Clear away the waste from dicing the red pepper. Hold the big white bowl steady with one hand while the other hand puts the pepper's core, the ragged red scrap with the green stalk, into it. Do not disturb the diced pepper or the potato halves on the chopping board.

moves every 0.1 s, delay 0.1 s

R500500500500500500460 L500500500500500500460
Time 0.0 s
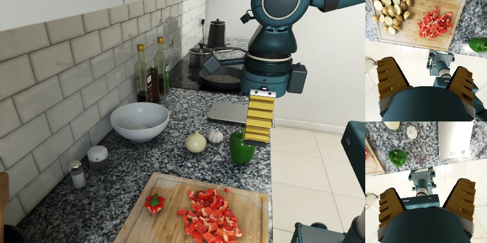C530 R571557452500600500527500596087e652489463 L534557341500600500527500596087e615492325

R495503501500501501460 L496504502500499501460
R487508503500503503460 L491511504501497502460
R476515507500505506500 L483520508501495504460
R466521510500508509460 L475528511502493506473
R458525511499510511500 L470534514502491507500
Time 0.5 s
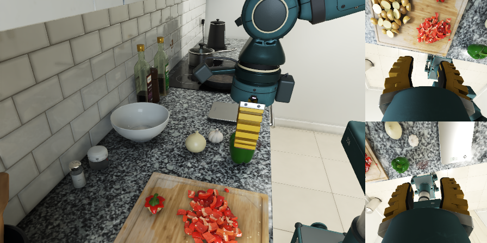C530 R565561453496600500531501595052e648490464 L530562343497600501524500597049e612493326

R455527511499510512500 L468536514503490507500
R454528513500510512500 L467538515503489508500
R454528513500510513500 L467538516503489508500
R453528513500511513500 L466538517503489509500
R453528513500511513500 L466538516502489509500
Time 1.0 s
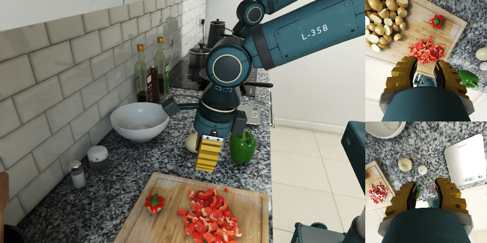C530 R542575459476597502547510588037e633498464 L513581350484599504506497600036e597501331

R454528512500510513500 L467538515502490508500
R453528511500510513500 L467538516503490508500
R453527512500511513500 L469537514503491508500
R453528512500511513500 L473537511502493507500
R455527512499510513500 L480531506501495504500
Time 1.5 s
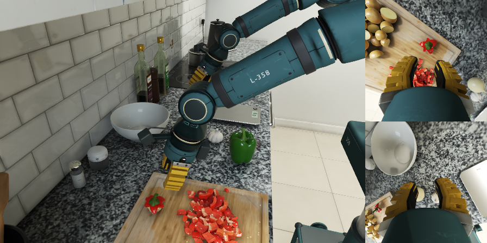C530 R517590466456590508560522577037e615511461 L496601359470595504488492599036e583514340

R454528512499510513500 L487524504
R457528513500510511500 L493514501
R460529511500508509500 L498507500500500501500
R470524508500505507500
R480520506
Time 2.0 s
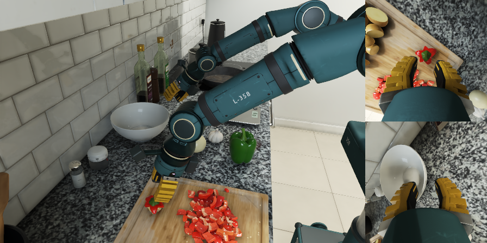C530 R492606472441579516567536565037e599531456 L489612360466594503484491598036e576522343

R489511503
R495505501
hold
hold
R500501501
R496506501
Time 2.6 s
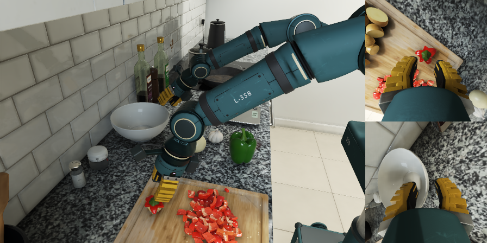C530 R488610474440578517567538565037e595540456 L489612360466594503484491598036e576522343

R491512502
R487516503
R486516504
R489514503
R492511502
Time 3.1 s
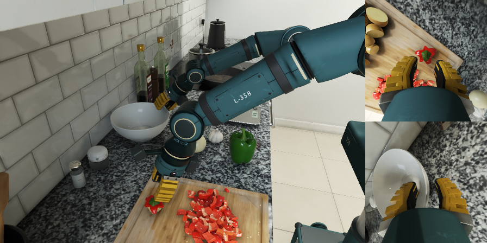C530 R484616475440578517567537564037e592550456 L489612360466594503484491598036e576522344

R496505501
hold
hold
R500500500500500500463
hold
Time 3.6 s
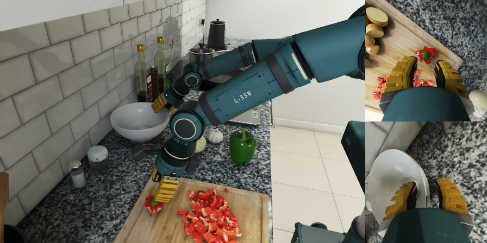C530 R481619475440578517567538565037e591556456 L489612360466594503484491598036e576522344

hold
hold
hold
hold
R502499499 L499503500
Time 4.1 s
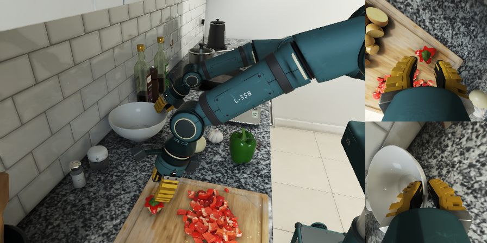C530 R481620475440578517567537565007e591556456 L489612360466594503484491598036e576522344

R508499496 L497509501
R513499492 L495515501
R514499491 L494518500
R514499491 L494517500
R513499493 L495513501
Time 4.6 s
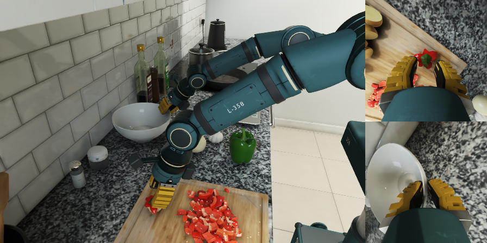C530 R487620473440578518567537564006e592548454 L487619360466594503484491598036e574527344

R510499494 L497508501
hold
R502499499
R500499500500500501500
L501500500500500500464
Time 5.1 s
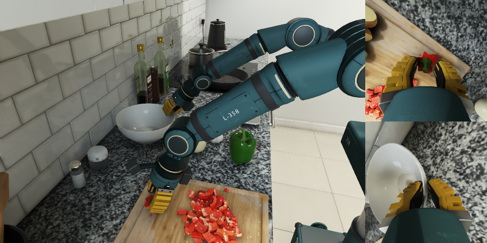C530 R490620471440578517567537564006e593542453 L486622361466594503484491598036e572530345

hold
hold
hold
hold
hold
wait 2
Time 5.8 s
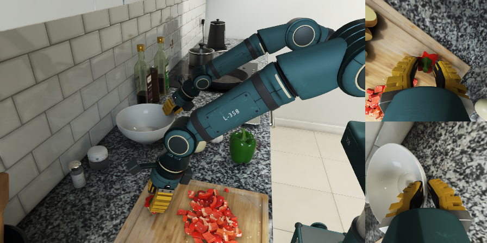C530 R490619471440578518567537564006e593542453 L486622361466594503484491598025e572530345

hold
hold
L500496500
L500487500
L499475502
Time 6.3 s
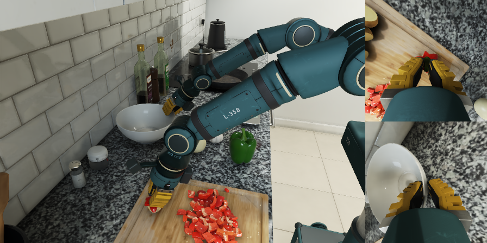C530 R490619471440578518567537565006e593542453 L486620361466594503484491598008e572529345

L500466506
L500466509
L500473509
L500484505
L500493502
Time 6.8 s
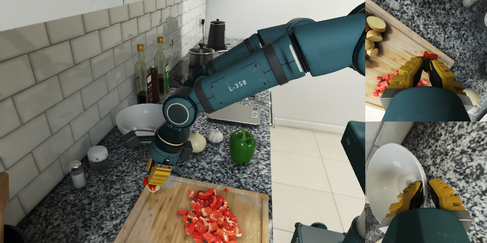C530 R490619471440578518567537564006e593542452 L486605364466594503484491598007e576522346

L500499501
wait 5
R500499499
hold
hold
L500496507500502501500
L499492517499505501500
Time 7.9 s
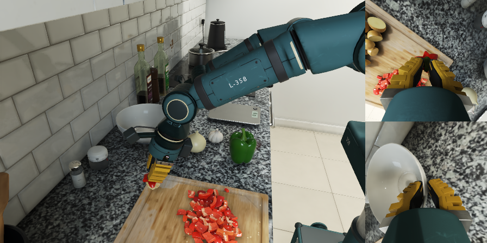C530 R490619471440578518567537564006e593542452 L486604364466594503484491598007e577522346

L498487529498508502500
L498485537498510503500
L498485544498513504500
L497488548498515504500
L496492549498515504500
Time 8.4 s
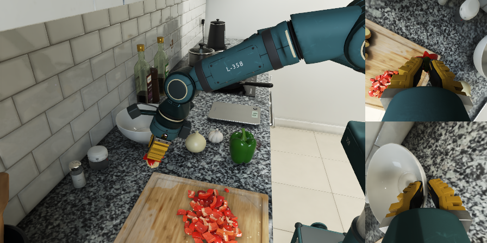C530 R490619470440578518567537564006e593542452 L485598381463593506500493600007e577521353

L497495551498516505500
L497498551498517505500
L497499551498517505500
L497500551497517505500
L498500550497516505500
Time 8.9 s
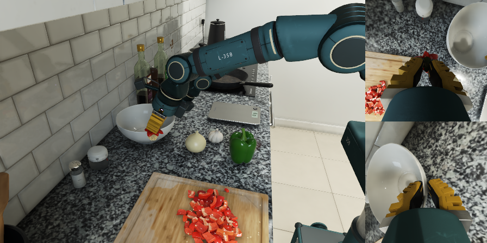C530 R490619470440578518567537565006e593542452 L483596408458590514530499595007e575527364

L498503551498516505500
L497506550498516505500
L497516545498515504500
L498527540498512503500
L498538529499508503500
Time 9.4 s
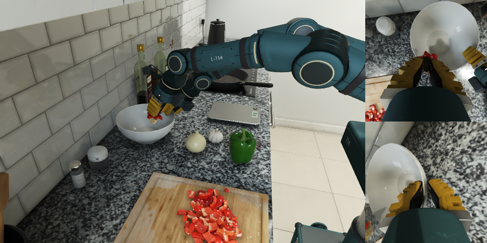C530 R490619470440578518567537565006e593542452 L481599434457587522556507583007e573542378

L498541519500504502500
L499537510
L500529505
L500520502
L500515502
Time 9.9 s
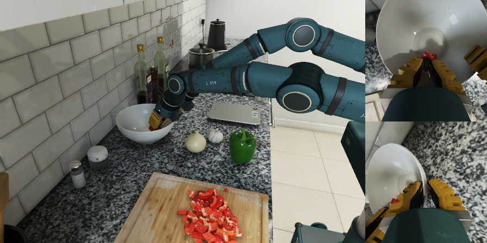C530 R490619470440578518567537565006e593542452 L480617444457587525562509578007e572560387

L500507501
hold
hold
L501501499500501500524
hold
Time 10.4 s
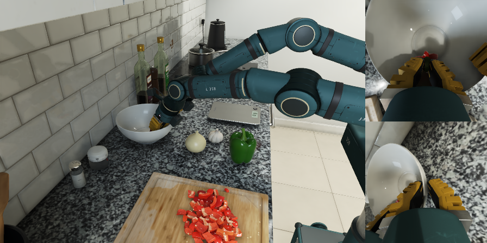C530 R490619470440578518567536565006e593542452 L480621444456586525562509578007e572563387

hold
hold
L500498500
L503492499
L507485497
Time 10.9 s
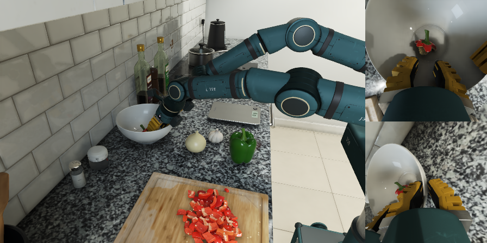C530 R490619470440578518567537565006e593542452 L480622444457586525563509577031e571563387

L511475494
R500499500500500501532 L513467491
L512460492
L511456494
L509457495
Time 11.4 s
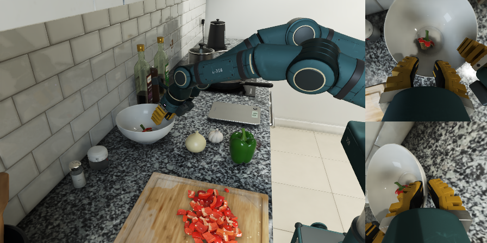C530 R490619470440578518567536565006e593542452 L486607441456586526563509577031e573543381

L506463496e506479491
L504471498e504487493
R501498500 L503481498e502491496
R505492499 L502489500
R511487497 L501496500
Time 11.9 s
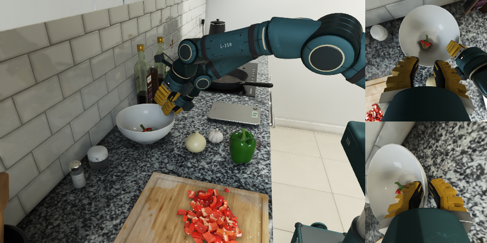C530 R490619470440578518567537565025e594542452 L489590439456586525563509577031e577532377

R517479494
R522473493
R524469493
R523471494
R518477495
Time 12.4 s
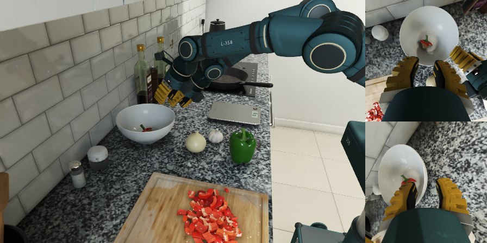C530 R499607468439577518566537565040e600526449 L489589439457586525563509577031e577531377

R512485496
R506492498
hold
hold
hold
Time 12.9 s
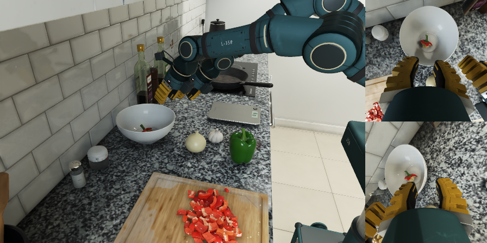C530 R505600466439578518567537565040e606517448 L489589439457586525563509577031e577531377

hold
hold
hold
hold
hold
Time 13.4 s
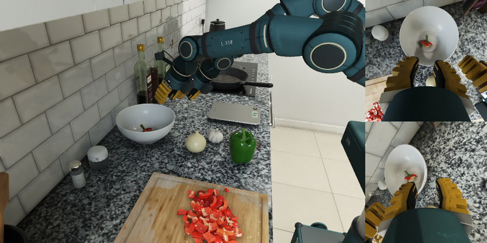C530 R505600466440578518567537565040e606517448 L489589439457586525563509577031e577531377

hold
hold
